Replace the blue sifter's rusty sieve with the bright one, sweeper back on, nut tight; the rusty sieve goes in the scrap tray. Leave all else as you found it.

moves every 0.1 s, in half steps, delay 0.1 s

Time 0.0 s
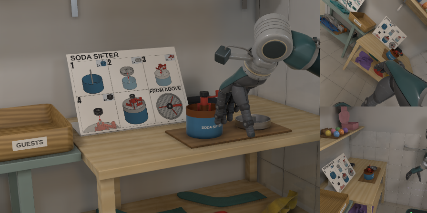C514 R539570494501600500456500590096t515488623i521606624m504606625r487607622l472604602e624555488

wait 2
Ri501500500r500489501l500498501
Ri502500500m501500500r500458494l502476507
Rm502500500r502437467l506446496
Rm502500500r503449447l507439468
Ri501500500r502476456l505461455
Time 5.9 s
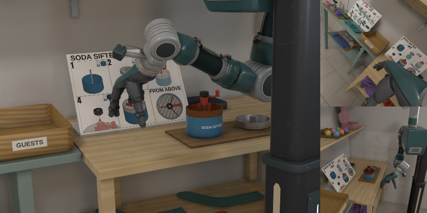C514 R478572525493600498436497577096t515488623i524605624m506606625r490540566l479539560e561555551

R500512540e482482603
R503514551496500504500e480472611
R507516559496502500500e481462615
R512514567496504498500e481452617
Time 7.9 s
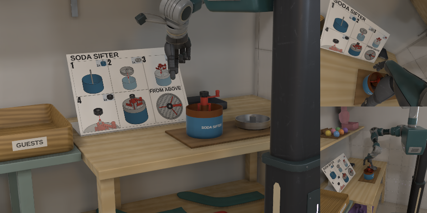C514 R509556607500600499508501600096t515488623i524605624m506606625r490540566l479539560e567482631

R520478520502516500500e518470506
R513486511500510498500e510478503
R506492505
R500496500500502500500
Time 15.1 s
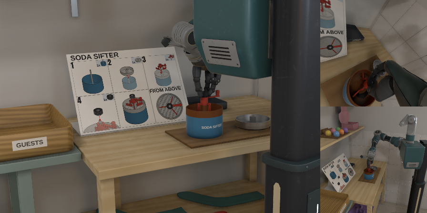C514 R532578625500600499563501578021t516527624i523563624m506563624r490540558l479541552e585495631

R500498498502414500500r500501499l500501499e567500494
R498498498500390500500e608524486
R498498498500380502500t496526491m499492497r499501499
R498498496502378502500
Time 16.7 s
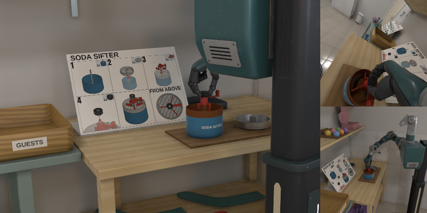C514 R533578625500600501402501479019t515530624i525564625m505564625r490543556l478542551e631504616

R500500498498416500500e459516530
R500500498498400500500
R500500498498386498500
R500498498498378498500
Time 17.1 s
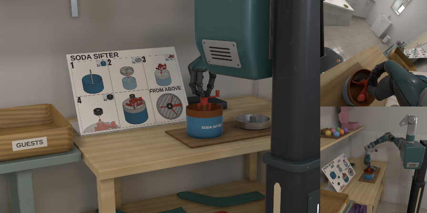C514 R533578625499600501437500422019t514530624i525564625m505564625r490543556l478542551e619506623

R500498498498376498500e396500543
R502498498498378498500
R502500498500378498500e399490527
R502500498500378498500e400482521
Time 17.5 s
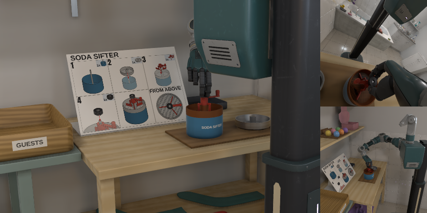C514 R533578625499600500519500402019t513530624i525563625m505565625r490543556l478542551e599506630

R500498498500376498500t504522492m501486494
R500498498502376496500e427482507
R502500498502386498500
R502498498502410498500t506524491i497489496m499487494
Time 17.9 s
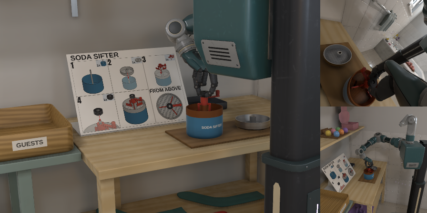C514 R532578625499600500586501450020t512528624i524562625m507564625r490543556l478542551e584502632

R500498500500438498500t504515496i498494498m499492497e478488500
R500498500500468498500t500503500i500499500m500499500
R500498498502488498500t499500500i501501500m501501501
Rt500499500i501502500m501502500
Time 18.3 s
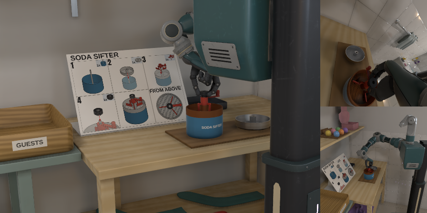C514 R533578625500600500597500477023t511526624i524563625m506564625r490543556l478542551e581501632

R500500498i500503500m500503500
Rt501499500i500503500m500503500
Rt502496499i500506500m500506500r500499502l500499502
Rt503495500i500506500r500499504l501498503
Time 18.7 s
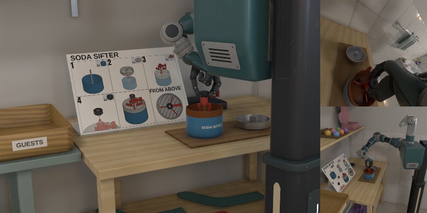C514 R533578625500600500597500477029t512524624i524567625m506569625r490542556l478542551e581501632

R499498494500504500500t503497500r500497505l501498506
R498498496500526500500m500501500r500499506l500499503
R500498498500554500500t501501500r500500504
R502500498500586500500r500500504l500500502e534510499
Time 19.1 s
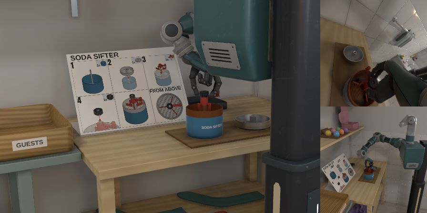C514 R533578625500600500592500460036t515521624i524571625m506572625r490540563l478540556e583502632

R502500496500610500500r500500502
R500498496500620500500r500500502e567514494
R500498498500622502500l501500502
R500498498500624502500r500500501e592508482
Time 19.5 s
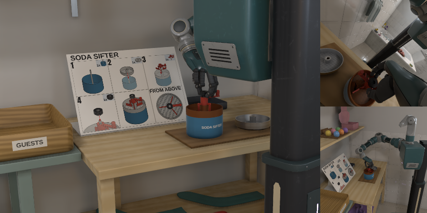C514 R533578625500600501534500406035t515522624i524571625m506572625r490541565l478539558e595505631

R500500496500624502500
R498498496500622500500e601502467
R498498496500622502500
R498498496500622502500
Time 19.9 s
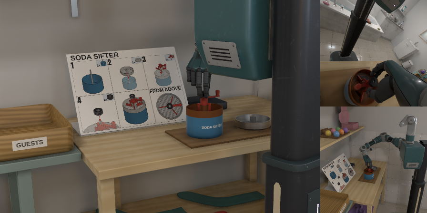C514 R533578625501600500450501413035t515522624i524571625m506572625r490540566l479539559e615505625

R501498494500620502500e595502447
R499498494500606502500
R496496496502590502500
R496498496502580502500
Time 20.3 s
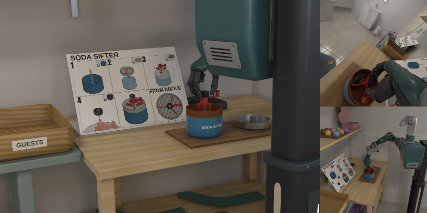C514 R533578625501600500404501471035t515522624i524571625m506572625r490540566l479539559e630506616

R498498496500576502500
R499498494500572500500
R499498494500570500500
R498498496500570500500
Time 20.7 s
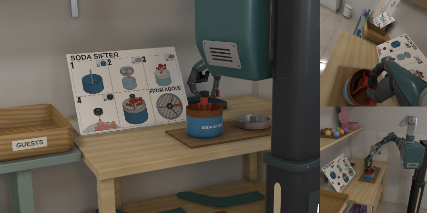C514 R533578625500600500403501523035t515522624i524571625m506572625r490540566l479539559e635507613

R498500496500574500500
R496500498500578500500
R496500498500584500500
R498498500500596498500e433500548
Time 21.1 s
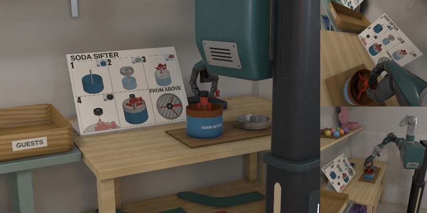C514 R533578625500600499429501570035t515522624i524571625m506572625r490540566l479539559e630508616

R498500500500608498500e402498559
R498498500502618498500
R498500498500622498500e368508554
R500500498500622496500
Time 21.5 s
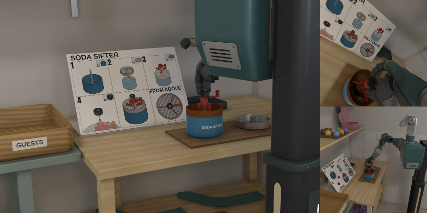C514 R532578625498600499501501600035t515522624i524571625m506572625r490540566l479539559e608509628

R500500498500618496500t500502500i499498500m500497500e393514528
R500500496500596496500t500504500i499496500m500495500e416502516
R500498496500570496500e443480511
R502498496498538498500t500503500i500497500m500495500
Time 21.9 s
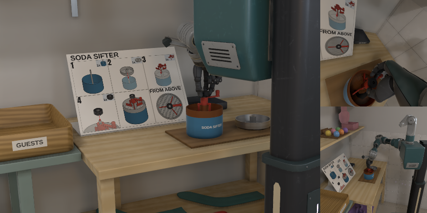C514 R532578625499600501564500577028t515525624i523568625m506568625r490540566l479539559e590509632

Rt500499500i500497500m500495500
Rm500495500
R500498498500500498500i500497500m500495500
R498498498i500497500m500495500
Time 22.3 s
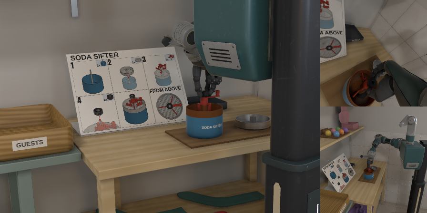C514 R533578625500600500568500573026t515523624i523565625m506563625r490540566l479539559e589508632

Ri500497501m500501500
Ri500497500
Rt500501500i500501500m500498499
R498500498500484500500t500508499i500498499m500494498r500500499l500500499
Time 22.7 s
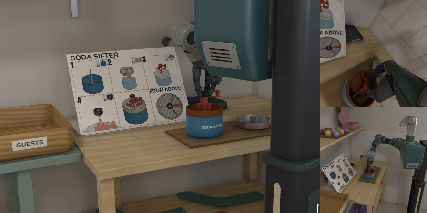C514 R533578625500600500568500573025t515523624i524563625m506563626r490540566l479539559e589508632

R498500496500458500500t501513497i499495498m499491497r500500497l500500497
R500498496500426502500t500508499i499497499m500494498e551480491
R500498496500398502500i499496499r500500497
R500498496500382502500t500508498i499495499m500494498r500500497l501501498e611482470
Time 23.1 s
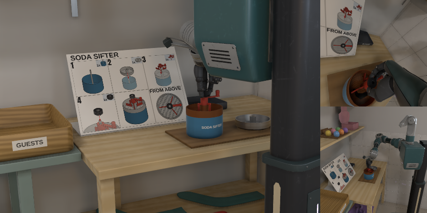C514 R532578625500600499528501596022t516525624i523563625m506562625r490540563l479540556e598505630

R501498494500378500500t500511498m500493498l501501498
R501498494502382500500t499512497i499494498m499492497r500500497l501501498
R501498492502388502500t499513496i499492497m499491496r500500497l500500498
R501498494500396502500t499514496i499491497m499490496l500500498
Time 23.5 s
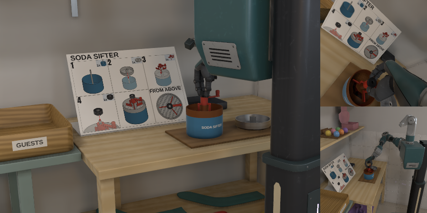C514 R532578625501600500448500585021t517527624i523564625m506562626r490540560l479541554e623505621

R503498494500408502500r500501497l500500498
R503498494500420502500l500501498
R503500494498426502500t498513496
R502500496498428502500
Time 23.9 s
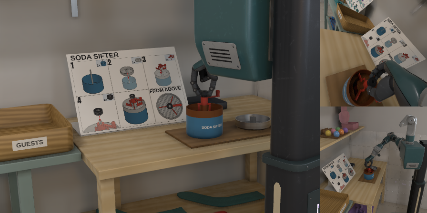C514 R532578625501600501408500540021t516527624i524564625m505562626r490541557l478541551e634506614

R502498496498432502500m500489495r500501499
R504498498498434500500
R504500498498432500500
R502500498498426500500
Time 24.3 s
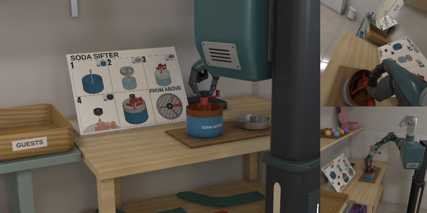C514 R532578625500600501400500492021t516527624i524564625m505562626r490542556l478541551e633505614

R502498498498422500500
R504498498498414498500
R504500498500398498500
R502500498500384498500e409494550
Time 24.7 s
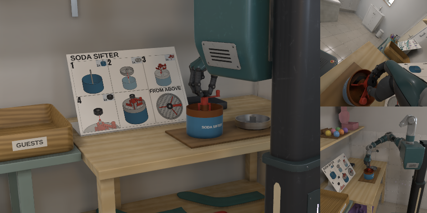C514 R533578625500600501424501436021t516528624i524564625m505562626r490542556l478541551e623505621

R502500498498378498500t498512497r499501499
R504498500498376498500e394492542
R504498500498378498500
R502498500500378496500
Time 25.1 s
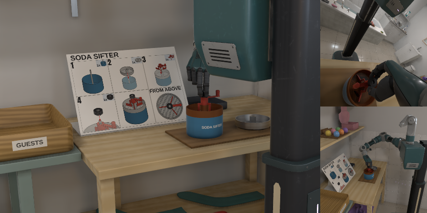C514 R533578625498600500500500400021t514527624i524564625m505563626r490543556l478542551e603504629

R502500500500378496500e404492519
R502498500500378498500
R502498502500378498500e425488507
R500498500502388496500
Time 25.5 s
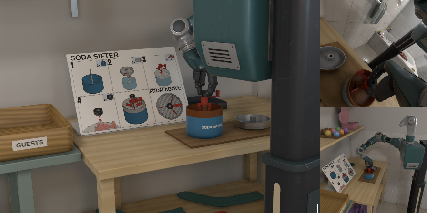C514 R533578625498600499576501435021t513526624i523562625m505562625r490543556l478542551e587502632

R500498500502410496500t502514496i499493498
R500498500502440498500t501508498i499496499m500494498e478490500
R500498500500470498500t500501500i500499500m500499500
Rt500499500i500501500m500501500
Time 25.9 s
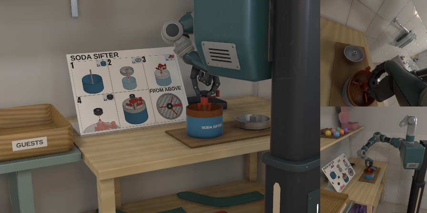C514 R533578625499600499597501476022t513525624i523562625m505562626r490543556l478542551e581500632

R500498498500502498500i500502500m500502500
R500498498502518500500t500499500i500503500m500503500
R500498496502542500500t500498500i500503500m500503500
R500500496500570500500t501495500i500506500m500509499r500499502l500499502
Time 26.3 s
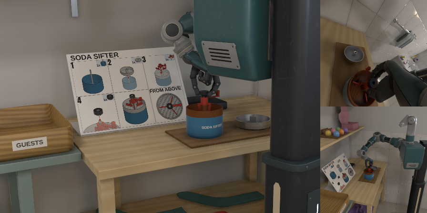C514 R533577625499600500593501464027t512523624i523565625m505566626r490543556l478542551e582501632

R500500496500596500500t502496500i500506500m501507499r500498506l500499503e532510499
R500500496500614500500t502499500r500500505l501497504
R500498498500620500500t502502500m501501500r500499503l501499505
R500498496498622500500r500500502e582514487
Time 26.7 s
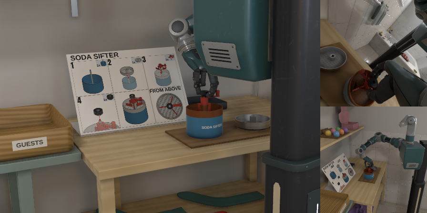C514 R533578625500600501544501410036t514521624i523571625m506572625r490541561l479539555e593504631

R498498496498622500500r500500502l500500503
R498498496500622502500r500501503e601504471
R500498496500622502500r500500502l500500502
R500498496500622502500r500500502
